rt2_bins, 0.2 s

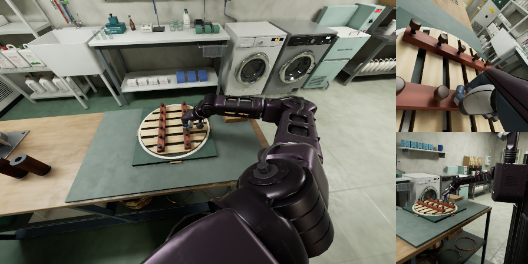R 463 -270 69, 1 0 -100, 90 44 1, 0, tips 29 54 85, 17 35 53, 4 34 54, -8 32 50, -19 32 46. Base. Head -38 52. Camera 109 -50 564, 49 -38 -78, -62 -78 0

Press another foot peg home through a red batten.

0 128 128 123 128 128 128 255 128 128 128 128 128 128 128 128 128 128 128 128 128 128 128 128 128 128 128 128
